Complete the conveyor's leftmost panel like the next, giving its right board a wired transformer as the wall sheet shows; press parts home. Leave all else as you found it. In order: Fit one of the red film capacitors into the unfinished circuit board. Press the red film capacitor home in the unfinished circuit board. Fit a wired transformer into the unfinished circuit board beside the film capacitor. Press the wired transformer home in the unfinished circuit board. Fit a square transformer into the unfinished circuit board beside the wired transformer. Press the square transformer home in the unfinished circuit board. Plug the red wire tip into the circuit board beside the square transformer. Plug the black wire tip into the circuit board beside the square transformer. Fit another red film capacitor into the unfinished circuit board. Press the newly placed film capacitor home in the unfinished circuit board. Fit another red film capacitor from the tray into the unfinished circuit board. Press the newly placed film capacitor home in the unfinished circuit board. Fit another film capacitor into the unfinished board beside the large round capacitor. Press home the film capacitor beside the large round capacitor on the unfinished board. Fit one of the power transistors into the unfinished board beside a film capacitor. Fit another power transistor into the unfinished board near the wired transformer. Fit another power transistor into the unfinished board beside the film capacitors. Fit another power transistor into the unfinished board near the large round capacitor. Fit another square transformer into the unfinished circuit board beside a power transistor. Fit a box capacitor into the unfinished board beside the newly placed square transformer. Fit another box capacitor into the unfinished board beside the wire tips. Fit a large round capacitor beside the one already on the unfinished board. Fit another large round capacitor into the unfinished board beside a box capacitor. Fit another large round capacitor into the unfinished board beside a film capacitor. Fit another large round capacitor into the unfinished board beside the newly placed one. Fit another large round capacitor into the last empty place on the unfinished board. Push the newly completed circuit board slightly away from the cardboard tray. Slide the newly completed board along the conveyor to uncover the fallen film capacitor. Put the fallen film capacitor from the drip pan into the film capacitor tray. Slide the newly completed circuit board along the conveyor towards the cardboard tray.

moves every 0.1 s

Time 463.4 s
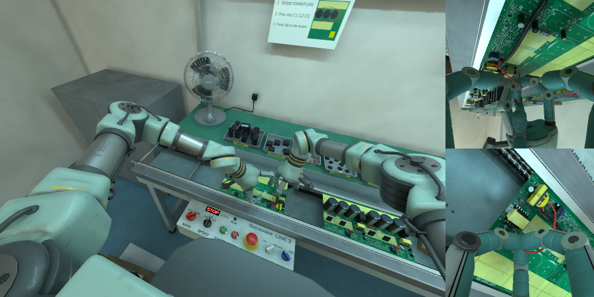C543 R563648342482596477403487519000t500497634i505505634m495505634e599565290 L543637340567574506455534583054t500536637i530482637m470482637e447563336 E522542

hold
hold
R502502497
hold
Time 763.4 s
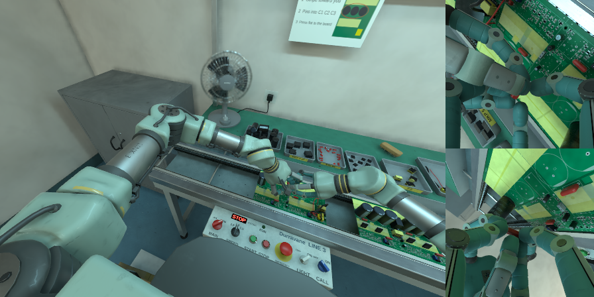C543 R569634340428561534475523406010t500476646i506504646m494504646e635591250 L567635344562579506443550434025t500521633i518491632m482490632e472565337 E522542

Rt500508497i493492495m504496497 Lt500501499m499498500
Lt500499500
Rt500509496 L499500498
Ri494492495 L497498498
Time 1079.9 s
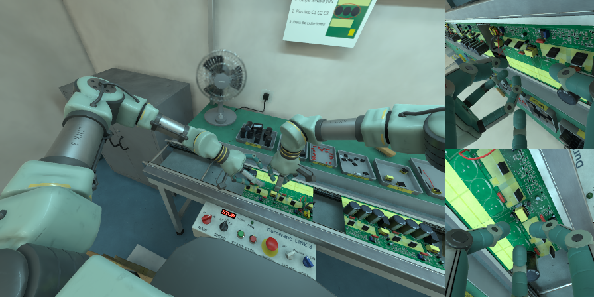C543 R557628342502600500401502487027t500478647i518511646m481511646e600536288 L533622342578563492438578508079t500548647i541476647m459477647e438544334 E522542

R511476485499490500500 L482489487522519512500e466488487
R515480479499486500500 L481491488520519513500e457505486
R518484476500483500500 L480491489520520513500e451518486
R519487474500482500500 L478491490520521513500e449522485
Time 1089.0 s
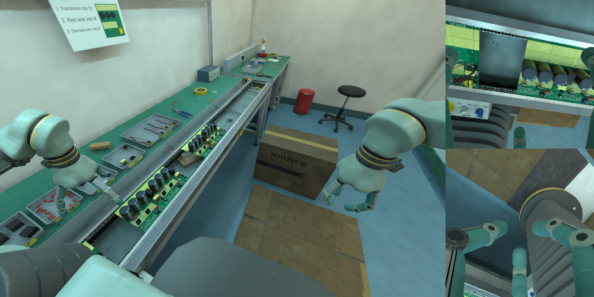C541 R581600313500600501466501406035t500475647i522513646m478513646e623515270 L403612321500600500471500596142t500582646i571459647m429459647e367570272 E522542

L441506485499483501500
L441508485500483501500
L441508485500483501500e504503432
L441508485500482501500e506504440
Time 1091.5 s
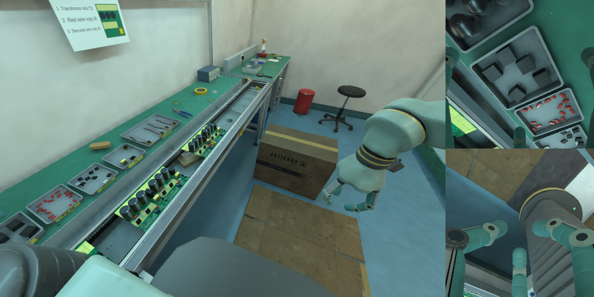C541 R581600313500600501466501406035t500475647i522513646m478513646e623515270 L320620298499600499410499543142t500582646i571459647m429459647e367565251 E522542

hold
hold
L501503502500502500500t500495501i497501500m503502500
L502505503500504500500t500487501i490506500m510506500
L502506503500505500500t500487500m510506500
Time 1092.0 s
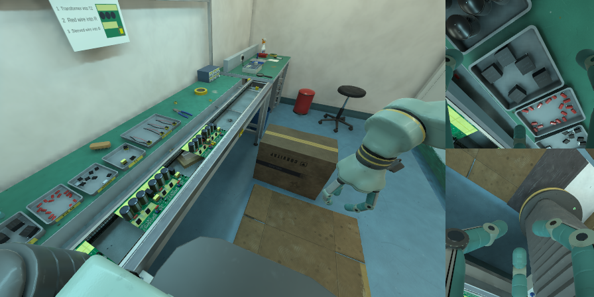C541 R581600313500600501466501406035t500475647i522513646m478513646e623515270 L320621299499600499411499546133t500574647i565463647m435463647e367566251 E522542

L502507503500506500500t500490499i491505499m510506499
L502507503500506500500t500494499i491505499m509505499e502507486
L502507503500506499500t500495500i491505500m510506500
L502507503500505499500t500495500i490506500m511506500
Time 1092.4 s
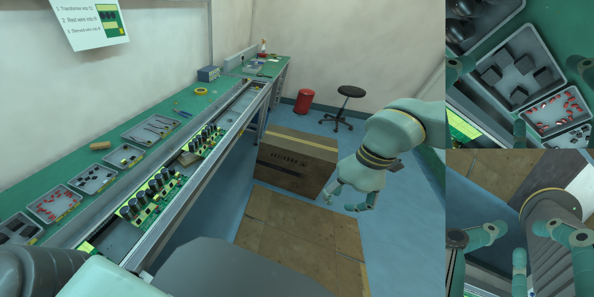C541 R581600313500600501466501406035t500475647i522513646m478513646e623515270 L320623299499600499415500553109t500565647i554469647m447469646e367567252 E522542

L502507503500506500500t500494500i490506500m511506500
L502507503500506500500t500493500i490506500m511506500
L502507503500506500500t500492500i490506500m511506500
L502507503500505500500t500492500i490506500m511506500
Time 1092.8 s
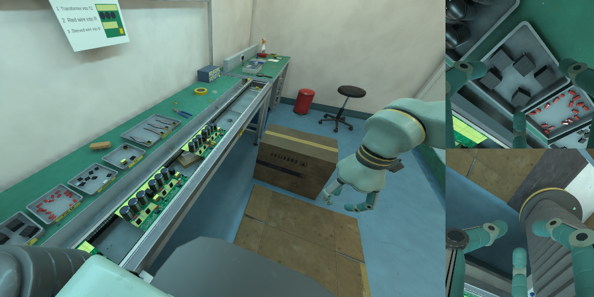C541 R581600313500600501466501406035t500475647i522513646m478513646e623515270 L321626300499600499419500559085t500556646i542476647m460476646e367568252 E522542

L502507503500506500500t500491500i490506500m510506500
L502507503500506500500t500491500i489506500m510506500
L502507503500506500500t500490500i489506500m510506500
L502507504500505500500t500488500i490506500m505503500
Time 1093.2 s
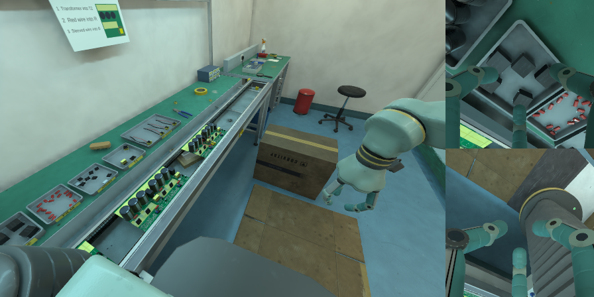C541 R581600313500600501466501406035t500475647i522513646m478513646e623515270 L321628301499600500424500565060t500545646i530483647m471483646e367569253 E522542

L502507503500506500500t500488500i495503500m504502500
L502507503500506499500t500488500i496502500m503502500
L502507503500506499500t500498500m501501500
L502507503500505500500t500496499i491505497m509505498
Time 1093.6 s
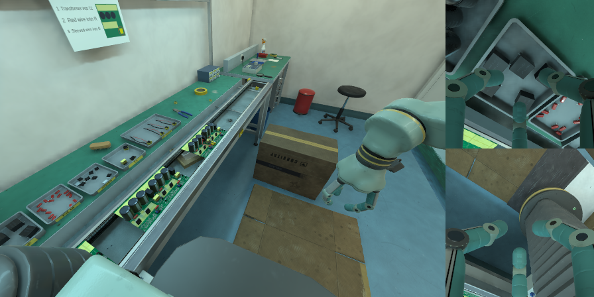C541 R581600313500600501466501406035t500475647i522513646m478513646e623515270 L321630302500600500429500570047t500535647i525485647m474485646e367570254 E522542

L502507503500505500500t500497500i499500500m501501500
L502507503500506500500t500494499i494503498m505503498
L502507503500506500500t500487497i488507495m512507495
L502507503500506500500t500499500i501500500m499500500
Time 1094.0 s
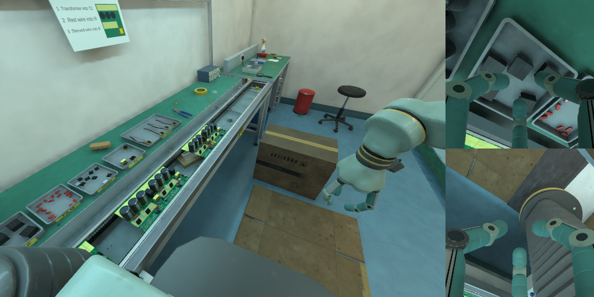C541 R581600313500600501466501406035t500475647i522513646m478513646e623515270 L321632303499600500434500575027t500526645i516490644m483490643e367570254 E522542

L502507503500505500500t500501501i506497502m495497502
L502507503500506500500
L502507503500505500500
L502505502500504500500
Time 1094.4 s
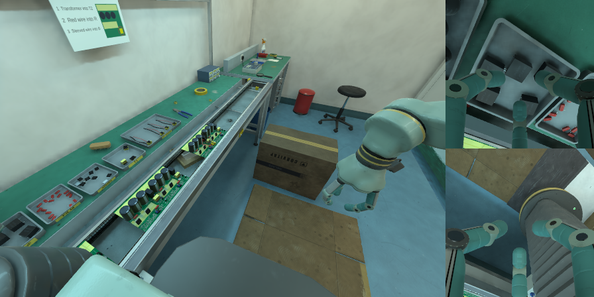C541 R581600313500600501466501406035t500475647i522513646m478513646e623515270 L321634303499600500440500580041t500529646i524486647m475486646e367571255 E522542

hold
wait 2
L501501501
L501503501
L501513501e503511486
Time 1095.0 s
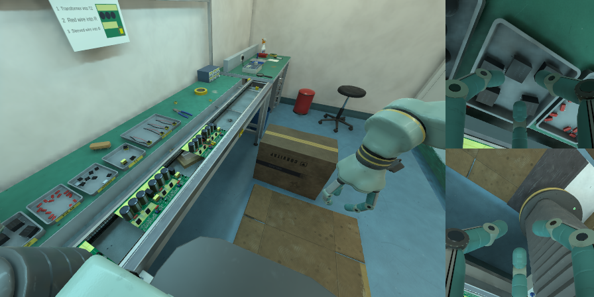C541 R581600313500600501466501406035t500475647i522513646m478513646e623515270 L321635303499600500440500580042t500529646i525486647m475486646e367571255 E522542

L501523501500499499500
L501526501
L501521501
L502516501
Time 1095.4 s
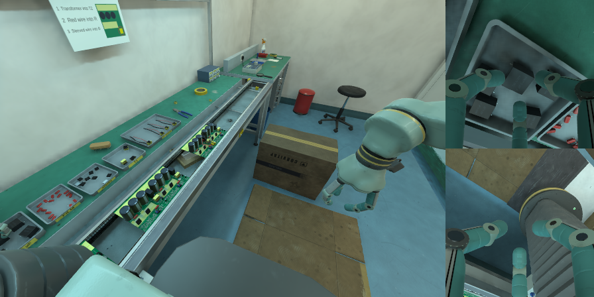C541 R581600313500600501466501406035t500475647i522513646m478513646e623515270 L321642303500600500440500580042t500529646i525486647m475486646e368576256 E522542

L502513501
L502511501
L501508501
L501506501
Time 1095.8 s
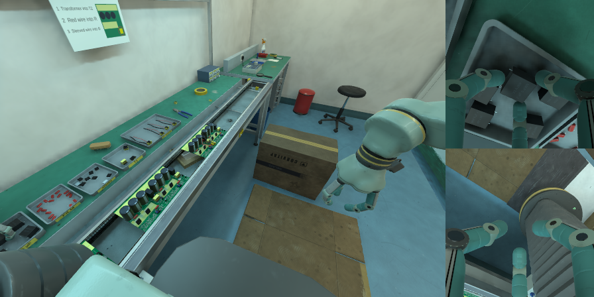C541 R581600313500600501466501406035t500475647i522513646m478513646e623515270 L321646303500600500440500580042t500529646i525486647m475486646e369578257 E522542

hold
hold
Lt500496500i496502500m503502500
Lm504502500
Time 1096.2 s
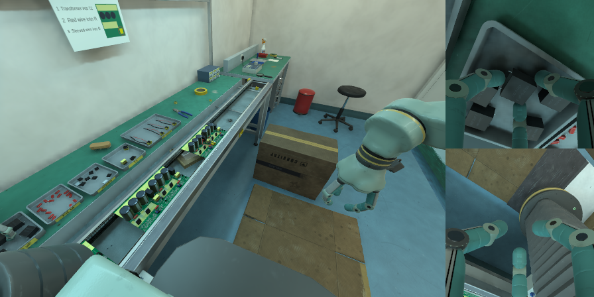C541 R581600313500600501466501406035t500475647i522513646m478513646e623515270 L321647303500600500440500580039t500528646i524486647m476486646e369578257 E522542

Lt500495500i496502500
Lt500501500i495503500m501501500
Lt500496499i494503498m505503498
Lt500491496i488507494m512507494
Lt500485494i486508492m517510492
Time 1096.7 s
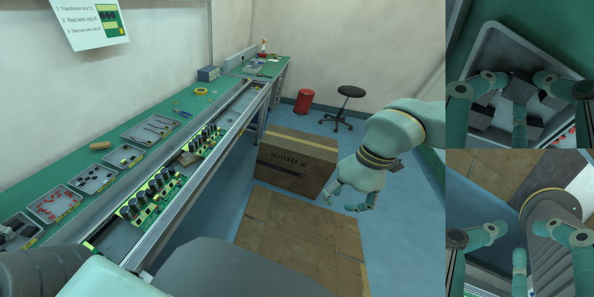C541 R581600313500600501466501406035t500475647i522513646m478513646e623515270 L321647303500600500440500580033t500526646i519489646m478487646e369578257 E522542

hold
Lt500488495m515510493
Li488507494
Lm514510493
hold
R501500503500499501500 L502500501
R499498504501496502500 L502497501
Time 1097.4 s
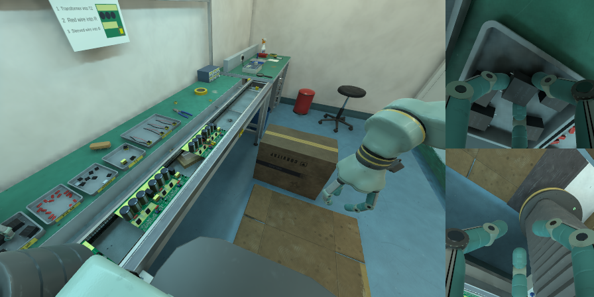C541 R581600313500600501467501406035t500475647i522513646m478513646e623515270 L321646303500600500440500580031t500525646i518489645m479488646e369578257 E522542

R498496505502492504500 L502493501
R497494506502490505500 L502486501
R497494506502489505500 L502480502
R497494507502489505500 L502476502t500488495m514511493e499489482
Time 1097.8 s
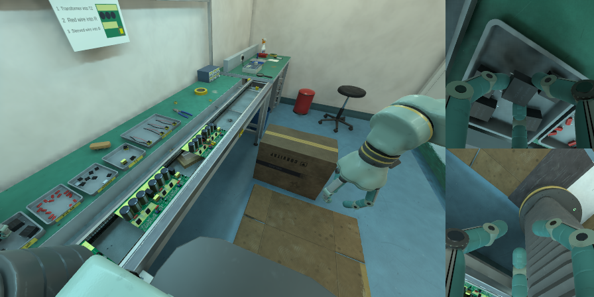C541 R579598314495600503478502403035t500475647i522513646m478513646e625516269 L321642303500600500440500580031t500525646i518489645m479488646e368575256 E522542

R496494507502489505500 L506475502
R496493507503489505500 L520475503
R497494506503490505500 L537474505
R497494506503490505500 L550474508e504494461
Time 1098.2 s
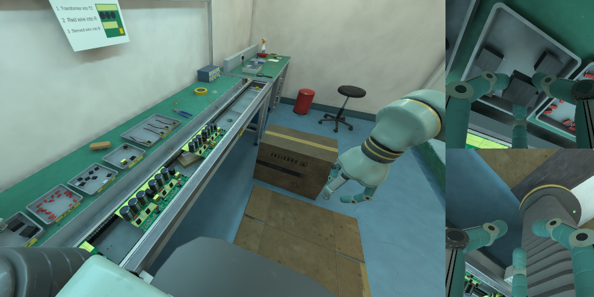C541 R577595316488599506491505400035t500475647i522513646m478513646e627517267 L328632304500600500440500580031t500525646i518489645m479488646e368571251 E522542

R497494506503489505500 L555475509499501499500e505496464
R497494507504489505500 L558479510499504497500
R496493507504489505500 L558483510498508495500i489508495m513512493
R496493506504490505500 L559486511498511494500
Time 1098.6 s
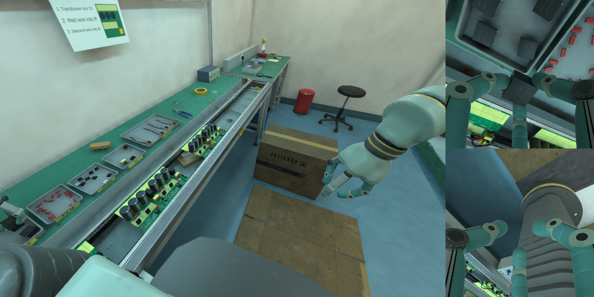C541 R575593317481598508505509401035t500475647i522513646m478513646e628519266 L348623307502600499443502582031t500525646i518489645m479488646e368569247 E522542

R497493506504490504500 L559487512498513493500e503498482
R497494506504490504500 L560488511498513492500
R497494506504489504500 L560488511498514492500
R497494506504489505500 L560489511498514492500
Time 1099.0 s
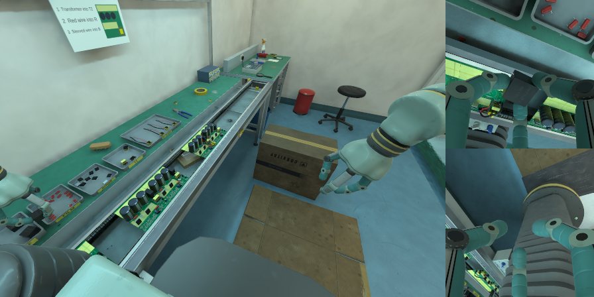C541 R573591318475596510517515403035t500475647i522513646m478513646e630520265 L370618311510599496458508591031t500525646i518490645m478488646e367568251 E522542

R497494507505489505500 L559488511499514492500e501502491
R497494507505490505500 L559488511499513492500e501506493
R497494506505490504500 L559488511500513491500e502509497
R497492506506490504500 L560488512500513491500e501507499
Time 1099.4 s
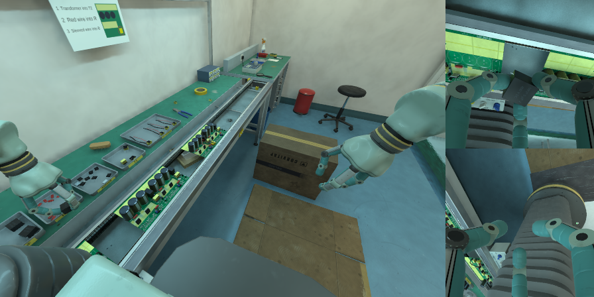C541 R571588320468594513529523407035t500475647i522513646m478513646e631522263 L392612314518598493476511596031t500525646i518490645m478488646e366568260 E522542

R497494506506490504500 L560489512500513491500e501509502
R497494506506490504500 L560490512500513491500e501510505
R497494507505490504500 L560489512501513491500e502509508
R497493507506490504500 L561488512501514491500e502506512
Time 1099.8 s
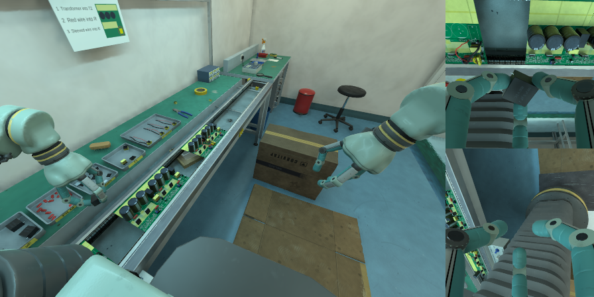C541 R569585321463592515539530413035t500475647i522513646m478513646e633524262 L411608317525596490491512599031t500525646i518490645m478488646e367569273 E522542

R497493506506490504500 L561488512501514491500t499487495i490507495m513512493e502502514
R497494506506490504500 L561488512501513491500e502500515
R497494506506491503500 L561487511502513490500e505497518
R497494506507491503500 L561487511502512490500
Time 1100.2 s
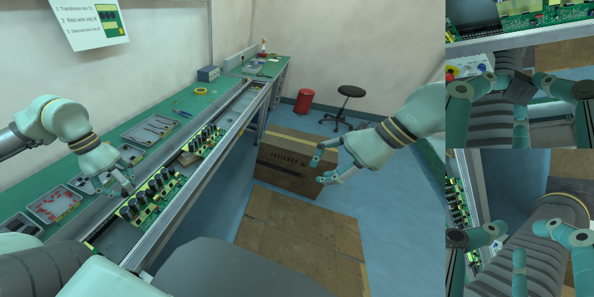C541 R567583322456588517549540422035t500475647i522513646m478513646e634526262 L436602321534593486511510599031t500525646i518490645m478489646e370564289 E522542

R498493506507491503500 L561487511502513490500
R498493506507490504500 L561486511503512491500
R498494507507490504500 L561486512503512490500t499486494i491507495
R497494507507491504500 L560486511503512490500
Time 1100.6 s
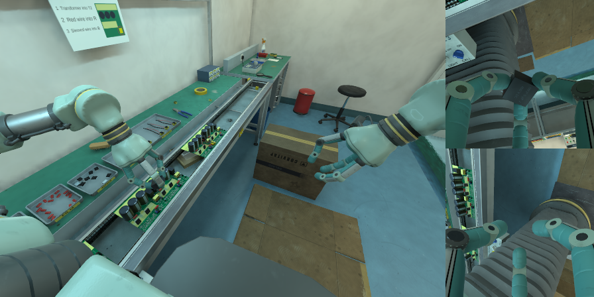C541 R565580324451585520555548431035t500475647i522513646m478513646e635529261 L455597324541590484526505596031t500525646i518490645m478489646e377552305 E522542

R497494506508491503500 L560486512503512490500e516478522
R497494506508491503500 L560486512504512490500e517477521
R497494506508491503500 L560486512504511490500e518479520
R497494506508491503500 L560487511504511489500e521482519
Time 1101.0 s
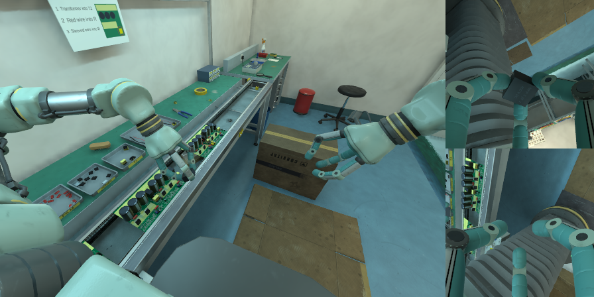C541 R563578325445580522561557445035t500475647i522513646m478513646e636531261 L479592328549585480542496590031t500525646i518490645m478489646e389541321 E522542

R497493506508492503500 L560486512505511489500t499486494i492507496m514512493
R497494506508492503500 L560486513505511489500
R498493507508492503500 L560485513505511490500
R498494507508492503500 L559486513505511490500
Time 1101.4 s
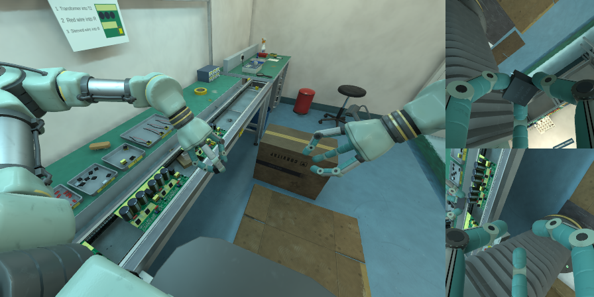C541 R561575326439576524564565458035t500475647i522513646m478513646e637534261 L501587331556580478554485583031t500525646i519490646m478489646e405536333 E522542

R497494507508492503500 L559486513505510490500
R495496507508492503500 L559487513506510490500
R493499507508493502500 L559487513506510490500
R491505508506495501500 L559494510506509490500e532490511
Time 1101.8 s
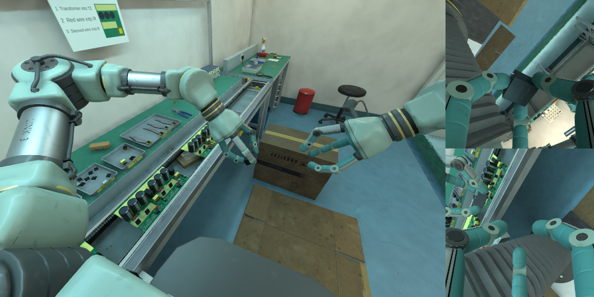C541 R558573328434571526565570472035t500475647i522513646m478513646e637537261 L523581335563574475562472573031t500525646i519490646m478489646e421536342 E522542

R489510508 L556502507505507492500e530491509
R490511508 L544511502
R492510507 L530516499501501498500t499487494i493506496
L515513500
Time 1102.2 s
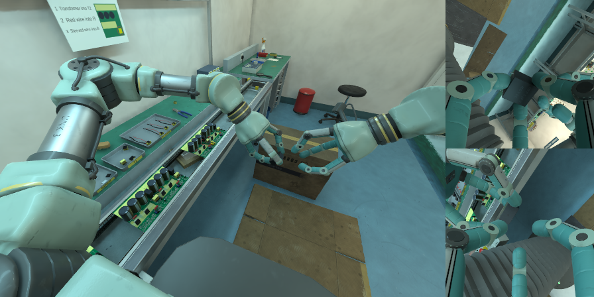C541 R554577330434570526566571475035t500475647i522513646m478513646e635539264 L540584335566571474564465568031t500525646i519490646m479489646e435538347 E522542

R498503504 L506507501
hold
hold
hold
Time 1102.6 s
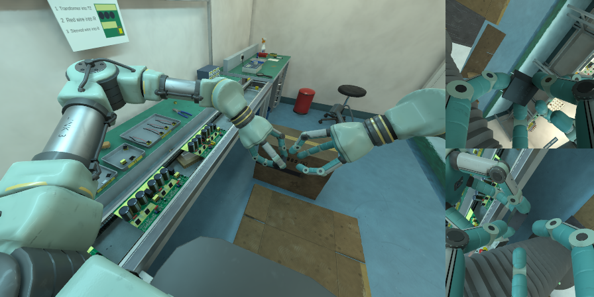C541 R553577330434570526566571475035t500475647i522513646m478513646e635539265 L542585334566570474564464568031t500525646i519490645m479489646e437539348 E522542

hold
B498498506
B496495518
B493492532
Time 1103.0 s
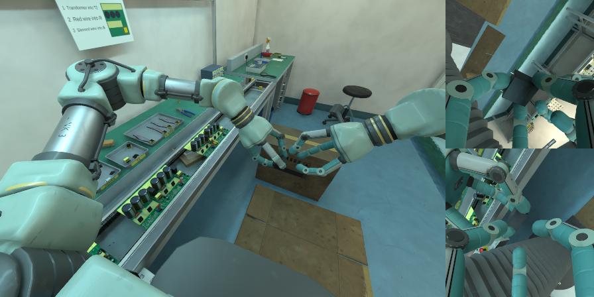C541 R553577330434570526566571475035t500475647i522513646m478513646e636539263 L542585334566570474564465568031t500525646i519490645m479489646e438539349 E522542

B490489544
Lt499486494i493506497m513513492 B487485554
B485482563
B484481571
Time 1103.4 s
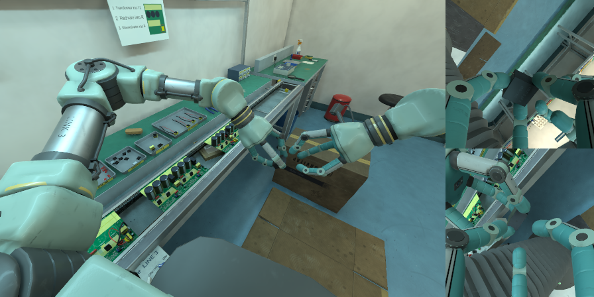C541 R553577330434570526566571475035t500475647i522513646m478513646e636539262 L542585334566570474564464568031t500525646i519490646m479489646e439538351 E522542

B483480576
B483479578
B483478578
B483479576
